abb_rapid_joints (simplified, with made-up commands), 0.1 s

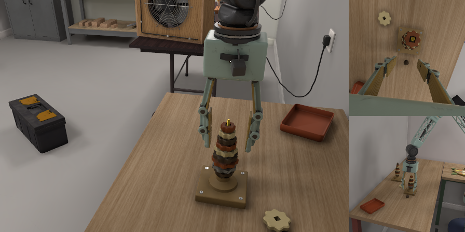R joints -33 42 106 0 31 -57, 668 406 910, 1 0 -100, -100 -1 -1, 80. Torso joints 151. Base. Camera 690 -229 1323, -20 85 -49, 97 23 0
MoveAbsJ [-32.6,42.4,106.5,-0.5,30.5,-57.4], v10, fine, tool0;
g_MoveTo 79.9;
Set_torso [150.7];
Set_base [0.0,0.0,0.0];

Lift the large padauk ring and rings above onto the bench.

MoveAbsJ [-29.7,40.7,109.1,-0.5,30.1,-60.2], v300, fine, tool0;
Set_base [0.0,0.1,0.0];
